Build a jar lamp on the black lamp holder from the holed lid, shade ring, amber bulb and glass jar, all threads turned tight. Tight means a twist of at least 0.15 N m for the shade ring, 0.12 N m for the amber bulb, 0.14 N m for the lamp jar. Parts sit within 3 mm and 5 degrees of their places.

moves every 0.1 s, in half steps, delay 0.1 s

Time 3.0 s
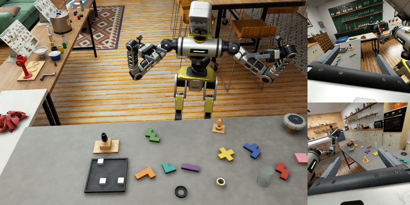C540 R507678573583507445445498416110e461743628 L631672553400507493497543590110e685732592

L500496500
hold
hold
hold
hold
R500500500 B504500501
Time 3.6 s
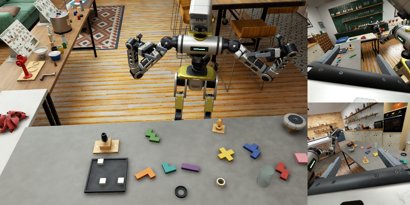C540 R507677573583507445445498416110e463740628 L631671553400507493497543590110e684730592

B514500503
B527500506
B539500509
B549501512
B557501514
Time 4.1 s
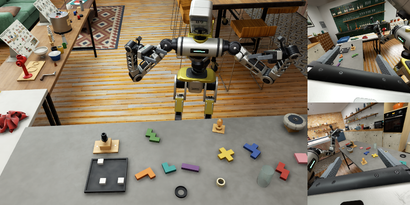C540 R506677562584507447447498416110e461740616 L631671544401507491495543590110e683730584

B561501515
B562501515
B560501514
B555500513
B547500511
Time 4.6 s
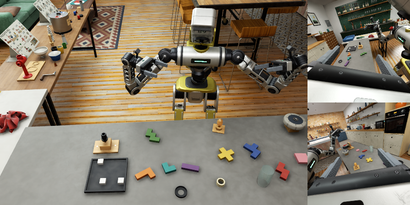C540 R506677529587507451451498413110e459740577 L631671517401507486491543590110e682730558

B536500509
B523501506
B510500503
hold
hold
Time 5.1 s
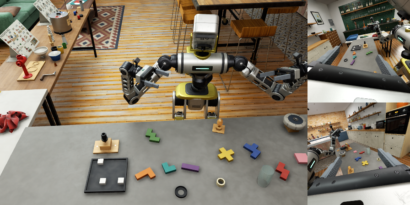C540 R507677506589507454454498411110e458740557 L633671499402507483488543590110e682730544

hold
hold
hold
hold
R503512486501502502500
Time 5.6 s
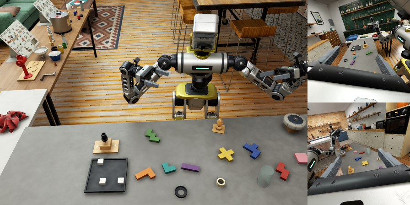C540 R507677507588507454454498411110e458740557 L633671499402507483488543590110e682730544

R506526468505506504496
R509540447509510506500
R512552430510514508497
R516566418511516510500
R517572408512518511497
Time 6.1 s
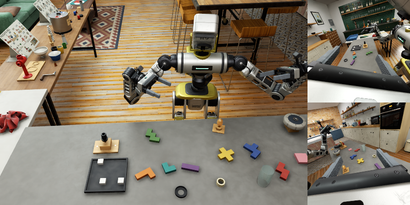C540 R510687494584515447447501415103e458741558 L633671499402507483488543590110e682730544

R515574405514520510500e512506482
R515574405514522510497
R518574405511522510500
R516574407511522510497
R515574405513522509500
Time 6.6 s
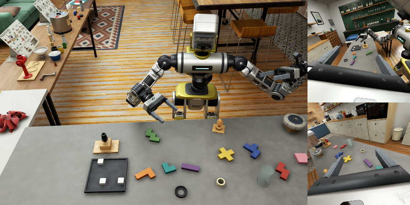C540 R514707468571529436432504427094e462743553 L633671499402507483488543590110e682730544

R515574405513522509497e536506456
R515574405511522510500e544508453
R515574405511522510497
R516574407511522510500
R516574407511522510497
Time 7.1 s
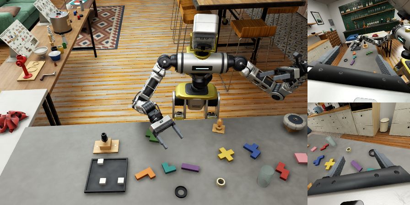C540 R519728442554543428419505442088e471744541 L633671499402507483488543590110e682730544

R516572407511522510500
R516572407509524511496
R514570408508524509500
R515568412508522509500
R512564430507518507500
